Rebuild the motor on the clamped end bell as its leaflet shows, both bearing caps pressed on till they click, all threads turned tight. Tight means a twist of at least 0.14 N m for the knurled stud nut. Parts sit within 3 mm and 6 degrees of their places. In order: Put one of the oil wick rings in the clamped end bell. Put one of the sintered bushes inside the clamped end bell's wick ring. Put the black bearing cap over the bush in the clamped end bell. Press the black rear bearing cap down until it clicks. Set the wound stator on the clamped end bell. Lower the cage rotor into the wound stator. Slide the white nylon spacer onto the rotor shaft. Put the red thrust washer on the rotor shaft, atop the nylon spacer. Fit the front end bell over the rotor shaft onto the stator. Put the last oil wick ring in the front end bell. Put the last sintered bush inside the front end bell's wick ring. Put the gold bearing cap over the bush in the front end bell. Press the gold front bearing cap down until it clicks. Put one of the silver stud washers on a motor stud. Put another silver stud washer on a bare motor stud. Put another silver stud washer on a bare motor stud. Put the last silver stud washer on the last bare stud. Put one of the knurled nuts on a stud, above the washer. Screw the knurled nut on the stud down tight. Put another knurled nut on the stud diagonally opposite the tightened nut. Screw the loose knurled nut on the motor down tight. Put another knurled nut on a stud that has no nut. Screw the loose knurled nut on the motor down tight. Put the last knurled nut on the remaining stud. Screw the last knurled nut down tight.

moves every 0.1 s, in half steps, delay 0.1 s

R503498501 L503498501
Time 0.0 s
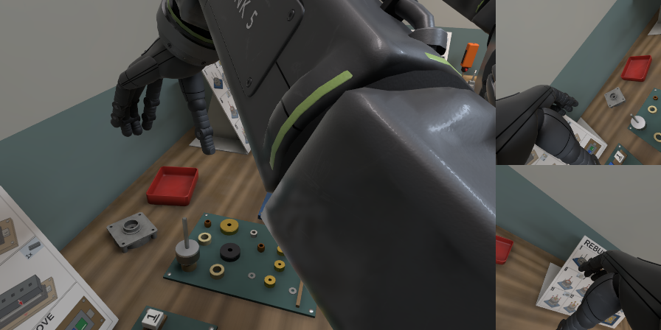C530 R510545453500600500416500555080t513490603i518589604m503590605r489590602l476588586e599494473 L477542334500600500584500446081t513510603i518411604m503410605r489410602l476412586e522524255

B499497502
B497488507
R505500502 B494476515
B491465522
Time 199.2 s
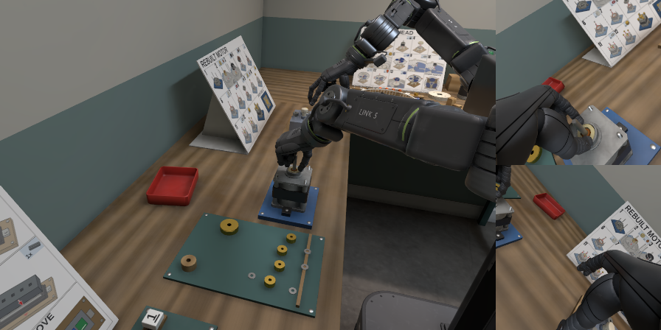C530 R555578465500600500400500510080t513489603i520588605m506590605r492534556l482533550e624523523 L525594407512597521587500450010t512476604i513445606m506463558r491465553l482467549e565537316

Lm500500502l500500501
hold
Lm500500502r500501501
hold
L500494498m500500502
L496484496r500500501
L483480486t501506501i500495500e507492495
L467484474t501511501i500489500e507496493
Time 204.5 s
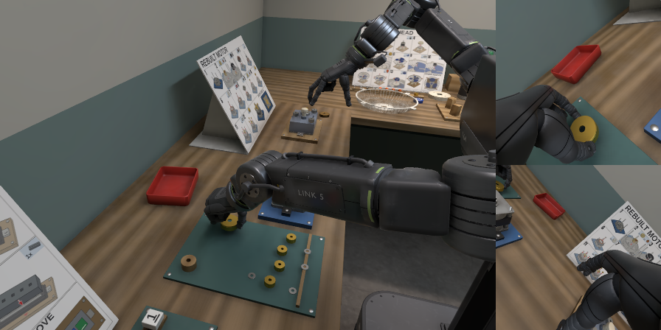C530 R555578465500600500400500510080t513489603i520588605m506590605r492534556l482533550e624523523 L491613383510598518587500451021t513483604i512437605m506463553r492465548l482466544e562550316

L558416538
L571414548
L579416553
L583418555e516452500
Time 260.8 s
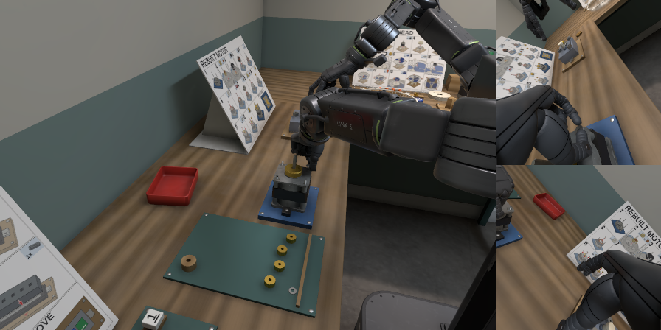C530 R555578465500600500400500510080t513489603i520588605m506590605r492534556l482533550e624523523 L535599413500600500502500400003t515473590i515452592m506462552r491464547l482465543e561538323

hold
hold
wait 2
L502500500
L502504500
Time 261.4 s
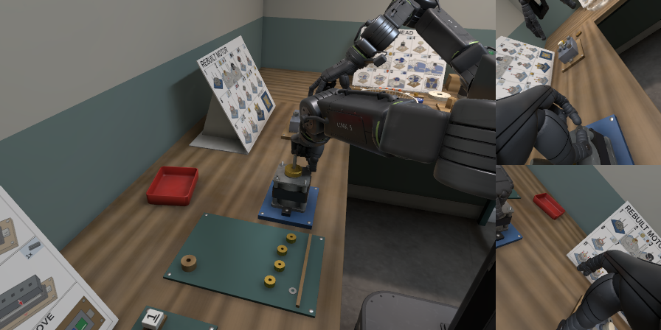C530 R555578465500600500400500510080t513489603i520588605m506590605r492534556l482533550e624523523 L535599413500600500502500400003t515473590i515452592m506462552r491464547l482465543e561538322

L502506500
L502506500t500495498i501505497
Lt500498499i500502499
Lt500501500i500499500
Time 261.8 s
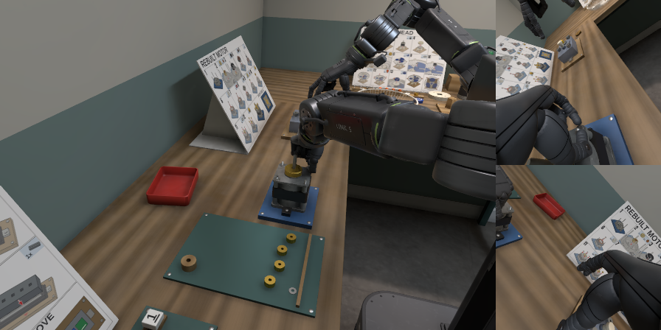C530 R555578465500600500400500510080t513489603i520588605m506590605r492534556l482533550e624523523 L535600413500600500502500400003t515473590i516452592m506462552r491464547l482465543e561538323

Lt500502500i500498500
Lt500503500i500497500
Lt500505500i499493500m500501503r500500501l500500501
Lt500503500m500501506r500503503l501502502
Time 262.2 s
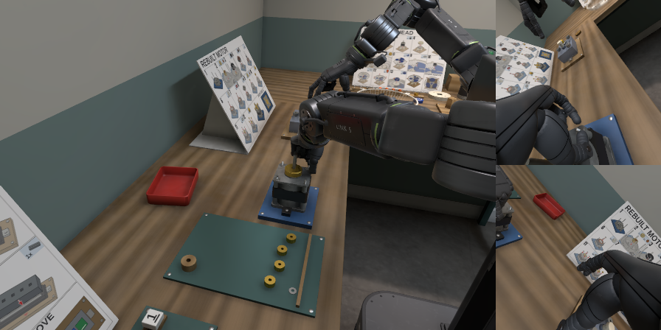C530 R555578465500600500400500510080t513489603i520588605m506590605r492534556l482533550e624523523 L535600413500600500502500400007t515475590i515449592m506462552r491464547l482465543e560539323

Lm500501507r500501505l500501504
Lm500501506r500501503l500501503
Lm500500504r500500502
Lr500500502l500500501
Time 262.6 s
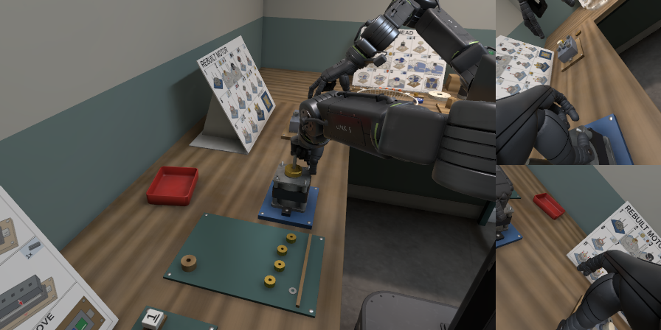C530 R555578465500600500400500510080t513489603i520588605m506590605r492534556l482533550e624523523 L535600413500600500502500400011t515477590i514444592m506464560r491466552l482467547e560539323

Lm500500502l500500501
hold
Lr500500502l501500501
Ll501500501
L502492498r500500502l501500501
L502480498l500500501
L502462498l500500501
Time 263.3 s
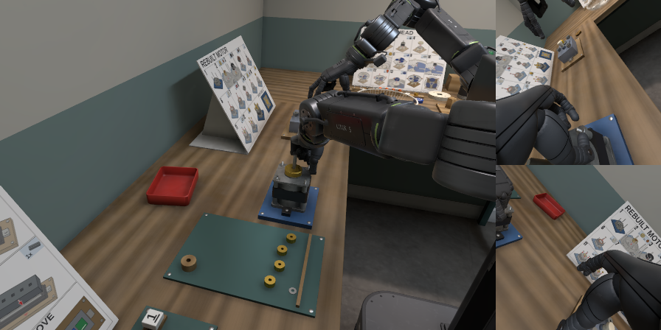C530 R555578465500600500400500510080t513489603i520588605m506590605r492534556l482533550e624523523 L535599413500600500502500400011t514477590i514444592m506464562r491466555l482467549e561539323

L503444494l500500501
L497436475500502500500t500501500i500499499e518482482
L488438442500506500500
L482460410500508500500i500499500
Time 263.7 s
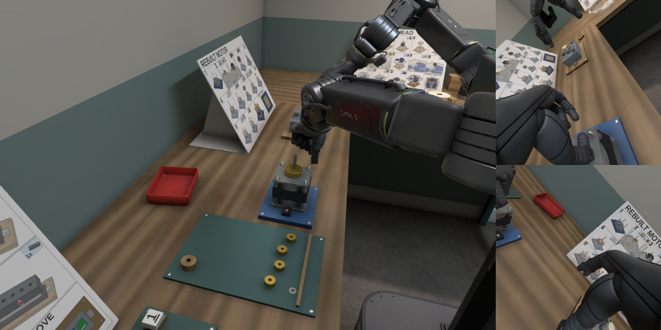C530 R555578465500600500400500510080t513489603i520588605m506590605r492534556l482533550e624523523 L534590409500600500501500400012t514478590i514443591m506464562r491466555l482467550e564536319

L476496389500510500500
L473526378500510500500e539544436
L471546374498512500500e538546442
L471554374498512500500e538542450
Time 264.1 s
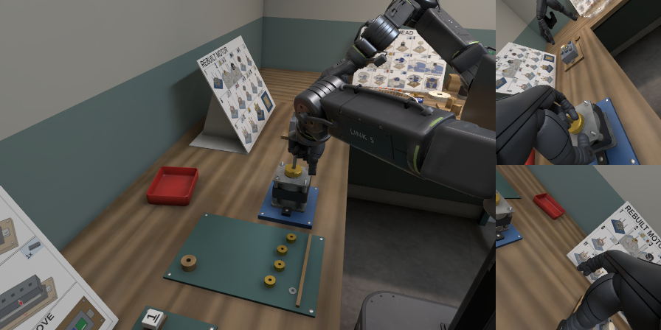C530 R555578465500600500400500510080t513489603i520588605m506590605r492534556l482533550e624523523 L529591390499600501496501400012t514478590i514443592m506464563r491466555l482467550e570543308

L471556374498512500500
L473556374498510500500
L473556374498510500500
L473556374498512500500
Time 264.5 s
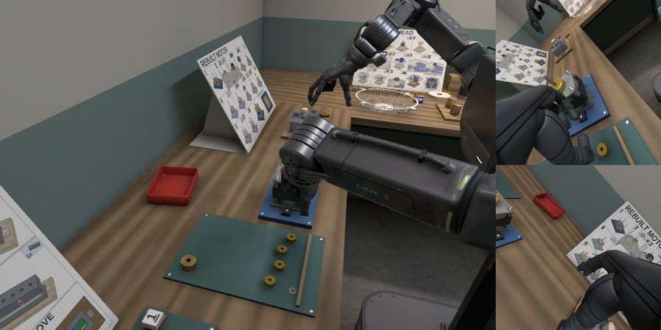C530 R555578465500600500400500510080t513489603i520588605m506590605r492534556l482533550e624523523 L525599373500600501490501400012t514478590i514443592m506464563r491466555l482467550e575548302

L471558374498512500500
L474556385498512500500
L480552403498510500500
L486546428498512500500e496508504
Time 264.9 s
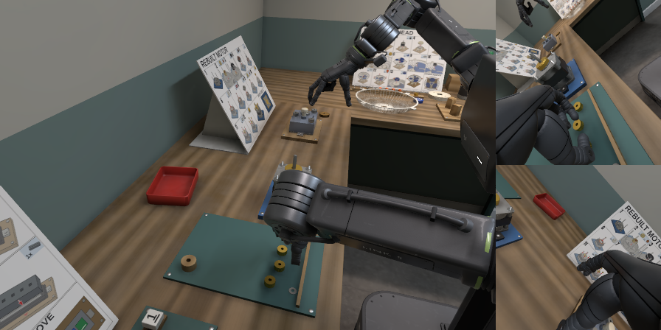C530 R555578465500600500400500510080t513489603i520588605m506590605r492534556l482533550e624523523 L520608353500600501484501401012t514478590i514443592m506464563r491466555l482467550e579554298

L491540451498512500500e491504507
L495530471e489498509
L499516488498506502500e489500507
L500506496
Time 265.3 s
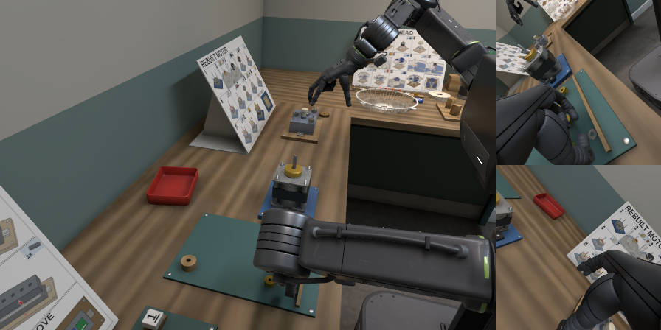C530 R555578465500600500400500510080t513489603i520588605m506590605r492534556l482533550e624523523 L519615345500600501478501402012t514478590i514443592m506464563r491466555l482467550e578555299

hold
hold
hold
L506508501
L510516501
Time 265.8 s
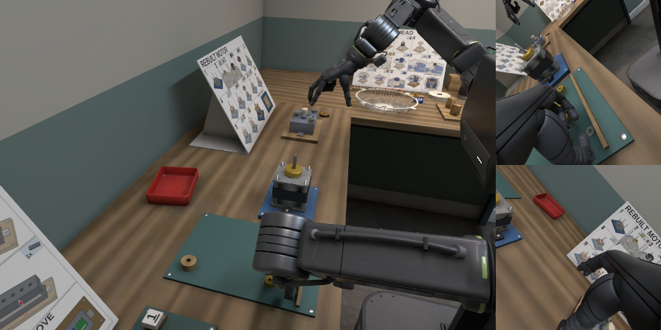C530 R555578465500600500400500510080t513489603i520588605m506590605r492534556l482533550e624523523 L518615344500600500477500403012t514478590i514443592m506464563r491466555l482467550e578555299

L510522501
L508522501
L506518501
L504514500
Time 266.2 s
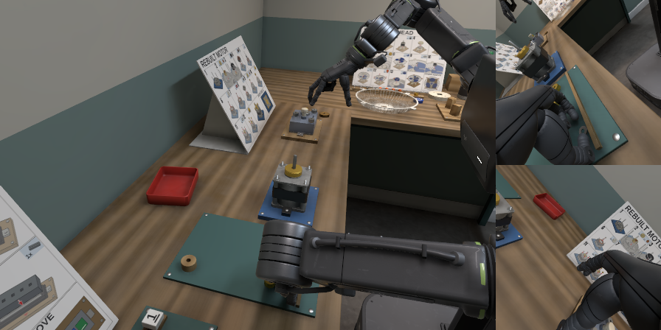C530 R555578465500600500400500510080t513489603i520588605m506590605r492534556l482533550e624523523 L520619344500600500477500403012t514478590i514443592m506464563r491466555l482467550e578556299

hold
L504504500
hold
Lt500495500i500505500
hold
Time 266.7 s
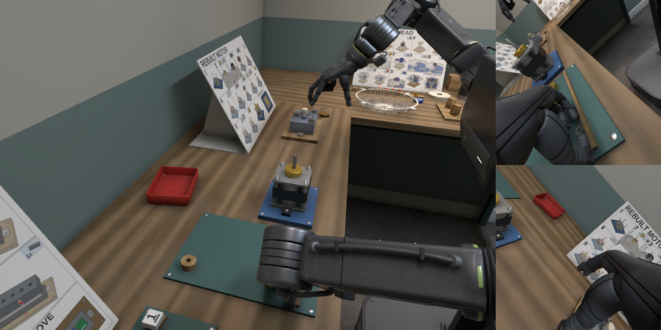C530 R555578465500600500400500510080t513489603i520588605m506590605r492534556l482533550e624523523 L520620344500600500477500403012t514478590i514443591m506464563r491466555l482467550e578556299

hold
Li500504500
Li500504501
Lt500499500i500504501
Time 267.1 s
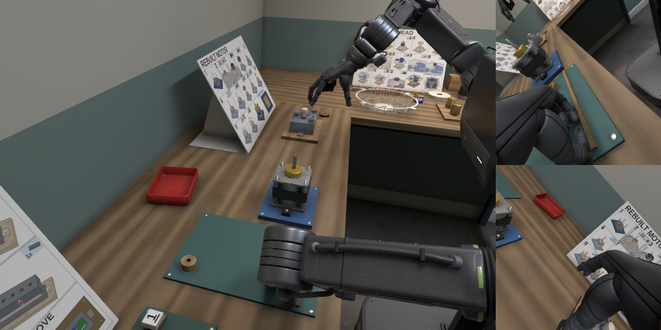C530 R555578465500600500400500510080t513489603i520588605m506590605r492534556l482533550e624523523 L520621344500600500477500403005t514474590i515448591m506464563r491466555l482467550e578556299

Lt500498500i500504501
Lt501497500i501504500
Lt501496500i501505500
Lt501496500i501505500
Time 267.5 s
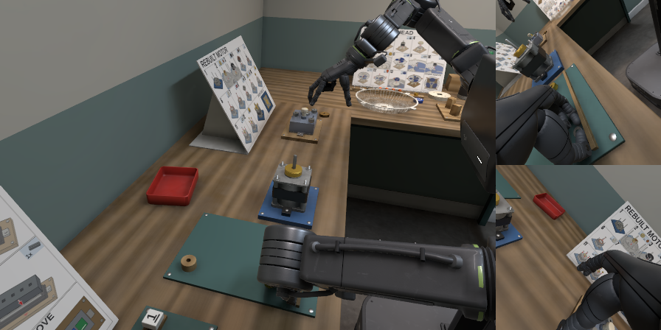C530 R555578465500600500400500510080t513489603i520588605m506590605r492534556l482533550e624523523 L520620344500600500477500403001t514472591i515453591m506464563r491466555l482467550e578556299

Lt500496500
Lt500496500
Lt500496500
Lt500496500
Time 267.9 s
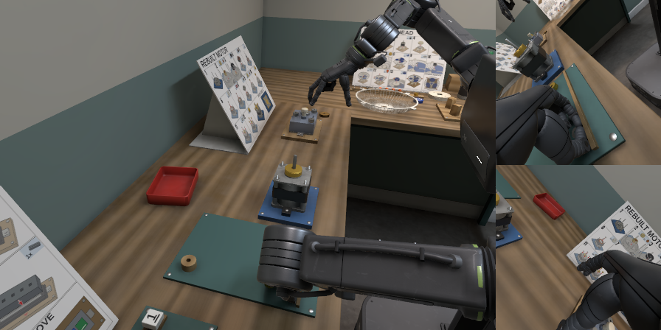C530 R555578465500600500400500510080t513489603i520588605m506590605r492534556l482533550e624523523 L520620344500600500477500403000t514468591i516457592m506464563r491466555l482467550e578556299

Lt501499499
L502502500t501497498i501504498m500500499r500500499l500500499
Lt501494496i501507496m500500497r500500497l500500498
Ll501500498
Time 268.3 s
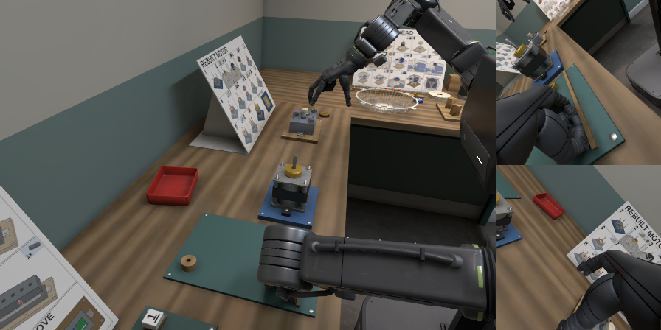C530 R555578465500600500400500510080t513489603i520588605m506590605r492534556l482533550e624523523 L520620344500600500477500403000t514466591i516457592m506464562r491466555l482467550e578556299

L504498498t501495497m500500497l501499498
L504494498m500500497r500500498l501499498
L504488498r500500498
L504482500500500500500m500500497r500500498l500500498
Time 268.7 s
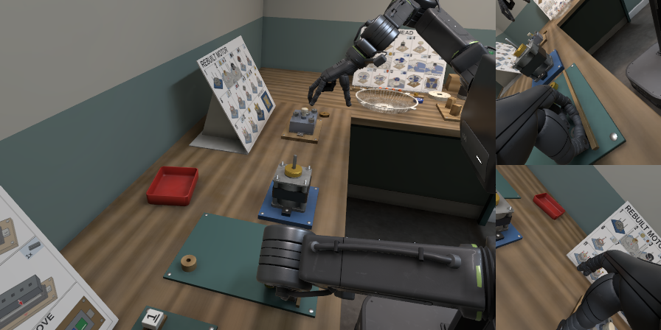C530 R554578465500600500400500510080t513489603i520588605m506590605r492534556l482533550e624523523 L520621344500600500477500403000t514466590i517458591m506464559r491466552l482466547e578556299

L504482500r500500498l500500498
Lm500500497r500500498
Lr500499498l500500498
Lm500500498r500499498
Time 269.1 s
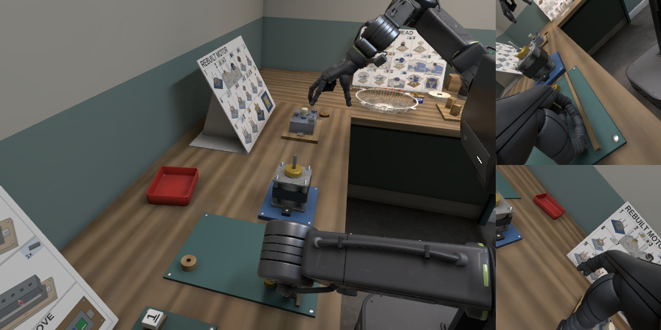C530 R555578465500600500400500510080t513489603i520588605m506590605r492534556l482533550e624523523 L520618344500600500477500403000t514466590i517458591m506464555r492466550l482466545e579556298

Lt501497498i500503498m500499498r500499498l500499498
Lt500498499i499502499m500499500r500499499l500499500
Li500501499m500499502r500499501l500500501
Lt500499499m500500503r500500502l500501502
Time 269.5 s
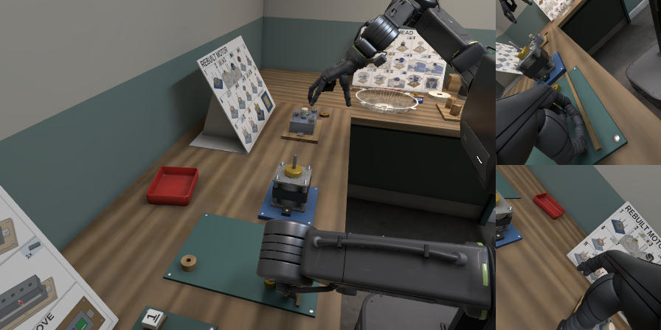C530 R555578465500600500400500510080t513489603i520588605m506590605r492534556l482533550e624523523 L520618344500600500477500403000t514467590i517458591m506463553r492465548l482465543e579556298

L502496502
Ll501500502
Lm500500501r500500501
Lt501498499
hold
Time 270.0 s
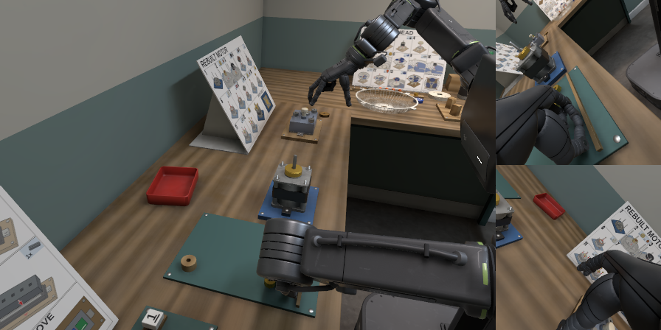C530 R555578465500600500400500510080t513489603i520588605m506590605r492534556l482533550e624523523 L520618344500600500477500403000t514467590i517458591m506463557r492465551l482466546e579556298

hold
Lt501499500i500501500m500500501
Lt500504501i499495501m500501503r500501502l500500501
Lt500510502i499488501m500500505r500501504
Lt500511500i499486500l500500501
Lt500508500i498490500r500501503l500500501
Lr500500502l500500501
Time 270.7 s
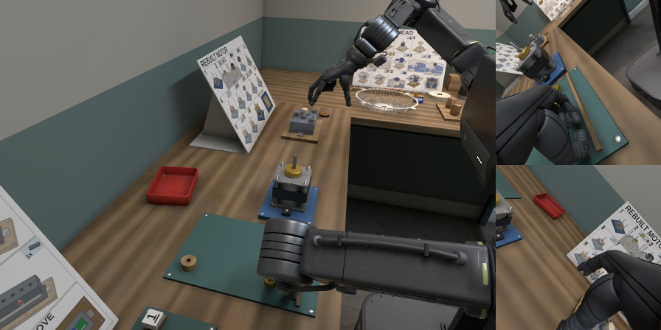C530 R555578465500600500400500510080t513489603i520588605m506590605r492534556l482533550e624523523 L520618344500600500477500403009t514476591i516446592m506463561r492466554l482466547e579556298

Ll500500501
Ll500500501
L502496502
L500492502
L498486502l500501501
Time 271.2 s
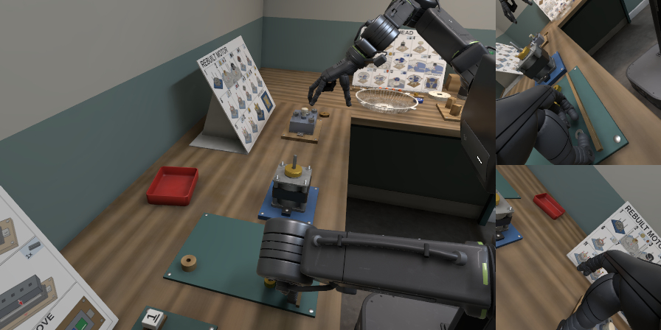C530 R555578465500600500400500510080t513489603i520588605m506590605r492534556l482533550e624523523 L520618344500600500477500403012t514478591i514443592m506463562r492466556l482466548e579556298

L496482504
L496484504
hold
L500494500l500500501
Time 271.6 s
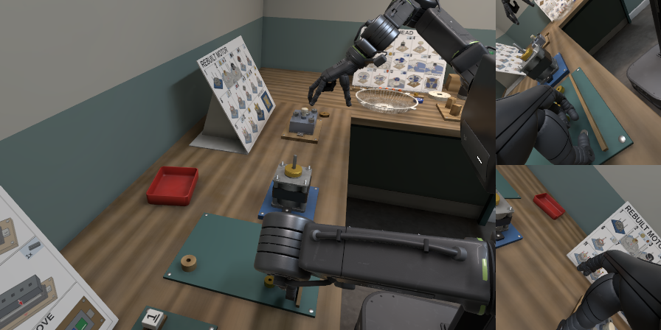C530 R555578465500600500400500510080t513489603i520588605m506590605r492534556l482533550e624523523 L519616345500600500477500403012t514478591i514443592m506463562r492466556l482467549e578555299

hold
hold
hold
L502490502
L500484502
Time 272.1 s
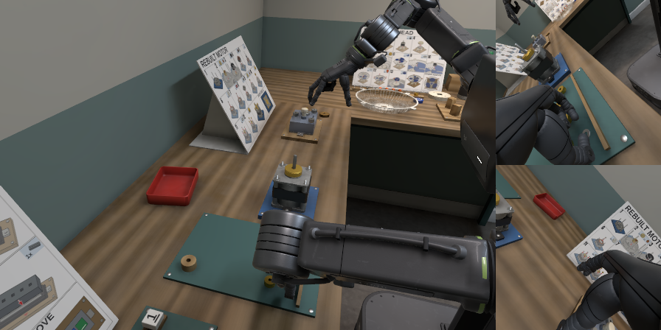C530 R555578465500600500400500510080t513489603i520588605m506590605r492534556l482533550e624523523 L519615345500600500477500403012t514478591i514443592m506463562r492466556l482467550e578555299

L495484506
L491492509
L491504509
L495512506
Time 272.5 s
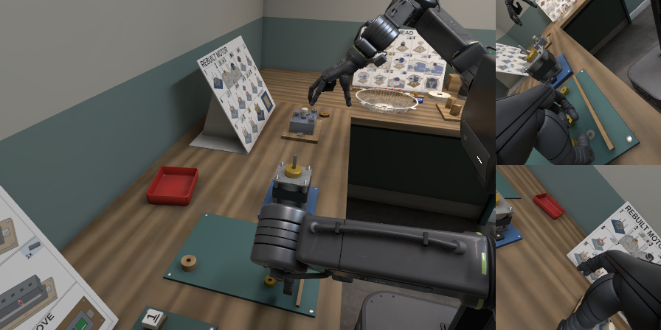C530 R555578465500600500400500510080t513489603i520588605m506590605r492534556l482533550e624523523 L518613345500600500477500403012t514478591i514443592m506463562r492466556l482467550e578555299

L500512502
hold
hold
hold
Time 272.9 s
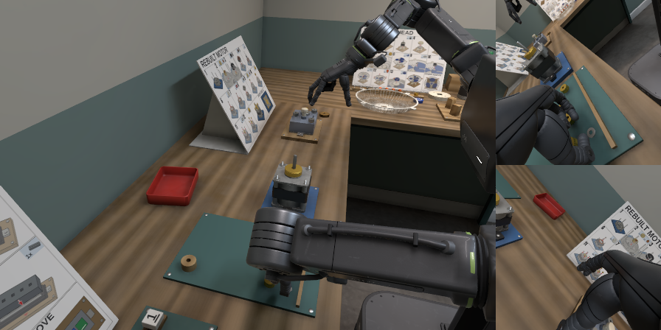C530 R555578465500600500400500510080t513489603i520588605m506590605r492534556l482533550e624523523 L517615346500600500477500403012t514478591i514443592m506463562r492466556l482467550e577555300

L506508501
L508518499
L508524499
L508524499
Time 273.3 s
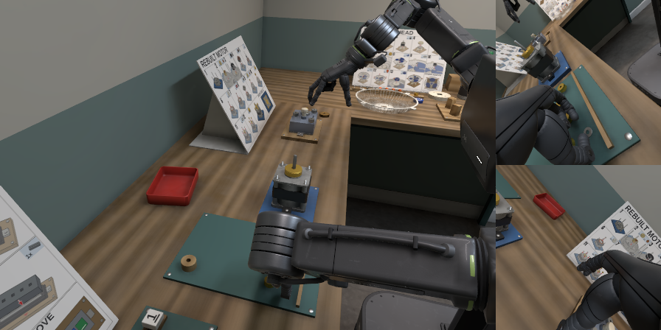C530 R555578465500600500400500510080t513489603i520588605m506590605r492534556l482533550e624523523 L517617346500600500477500403012t514478591i514443592m506463562r492466556l482467550e577556300

L506518501
L504514500
hold
L502504502
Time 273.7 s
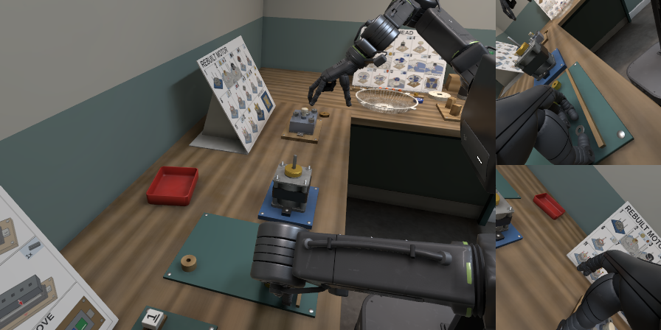C530 R555578465500600500400500510080t513489603i520588605m506590605r492534556l482533550e624523523 L518620345500600500477500403012t514478591i514443591m506463562r492466556l482467550e577557300

hold
L502502500t500495500i500504501
hold
Li500504501
Li500505501
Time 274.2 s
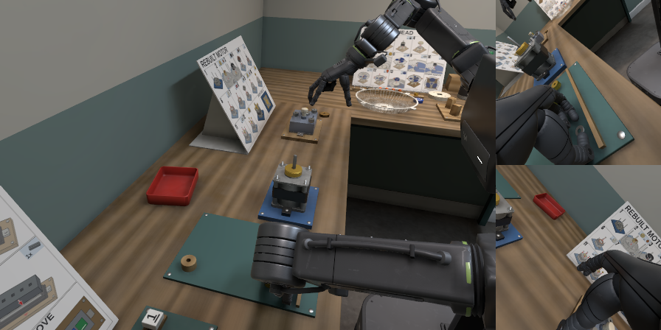C530 R555578465500600500400500510080t513489603i520588605m506590605r492534556l482533550e624523523 L518621346500600500477500403008t514475591i515446591m506463562r492466556l482467550e577557300

hold
Lt500499500i500505501
Lt500498500i500505501
Lt500499500i500503500
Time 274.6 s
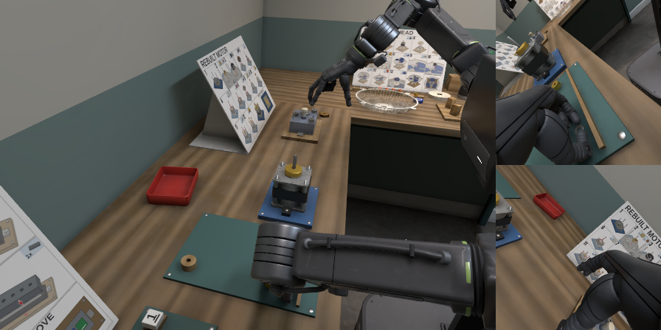C530 R555578465500600500400500510080t513489603i520588605m506590605r492534556l482533550e624523523 L518620346500600500477500403004t514473591i515451592m506463562r492466556l482467550e577557300

Lt500499499i500502499r500500499
Lt501496497i501504497m500500498r500500497l501500498
Lt501495497i501505497m500500497
Lt501494497i501506497
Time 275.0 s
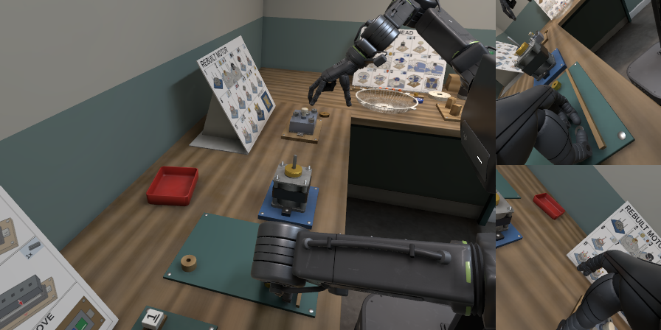C530 R555578465500600500400500510080t513489603i520588605m506590605r492534556l482533550e624523523 L518621346500600500477500403004t514473590i515452591m506463562r492466555l482467550e577557300

L502498500i501506498m500500497r500500498l501500498
L502496500r500500498
L502490500m500500497r500500498l500500498
L502484500
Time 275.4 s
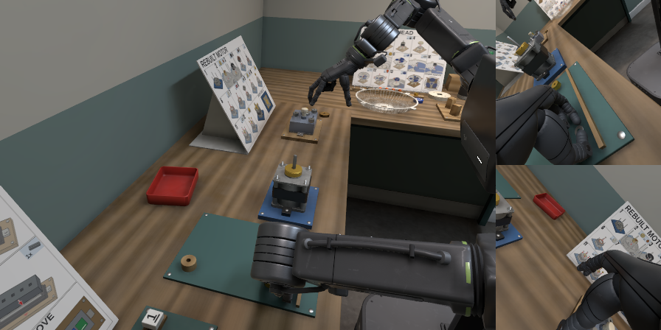C530 R555578465500600500400500510080t513489603i520588605m506590605r492534556l482533550e624523523 L518620346500600500477500403004t515473590i515452592m506463558r492466552l483467547e577557300

L502482500m500500498r500500498l500500498
Lm500500498r500500498
hold
Lm500500498r500499498l500499498
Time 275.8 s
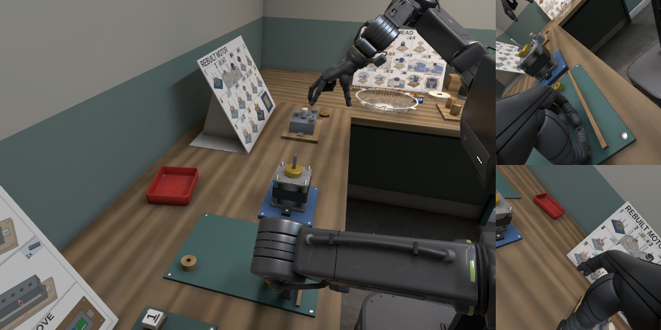C530 R555578465500600500400500510080t513489603i520588605m506590605r492534556l482533550e624523523 L518618345500600500477500403004t515473590i515452592m506463555r492466550l482467545e577556300

hold
hold
L504492502
L504488504500498500500m500499499r499499499l500499499
L505482511500488500500
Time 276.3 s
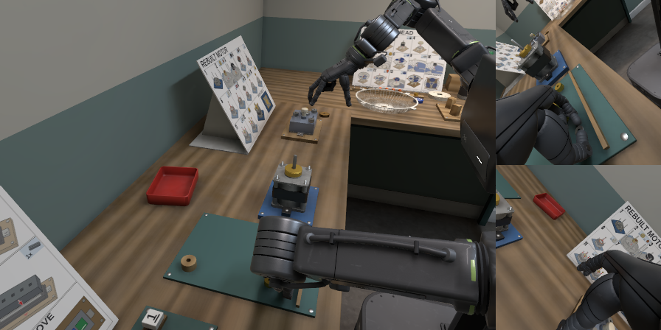C530 R555578465500600500400500510080t513489603i520588605m506590605r492534556l482533550e624523523 L518618346500600500477500403004t515473590i515452592m506463553r492465548l482466543e577556299

L506478519500478500500e513492491
L509474529500466500500e520492486
L510472537500458500500e524490484
L513472544500454500500
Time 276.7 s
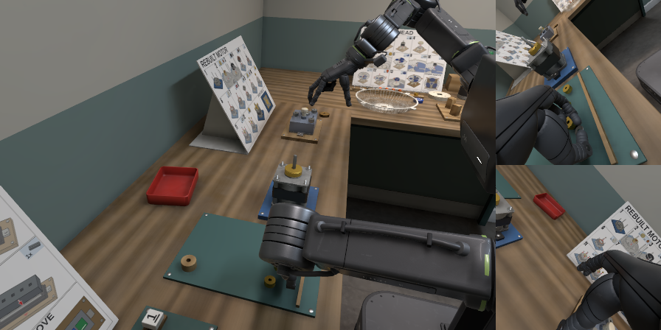C530 R555578465500600500400500510080t513489603i520588605m506590605r492534556l482533550e624523523 L519615349500600499490499400004t515473590i515452592m506462552r491465547l482465543e579555298

L513472548500454500500
L513474550502452500500
L513476550502452500500
L513476550502452502500
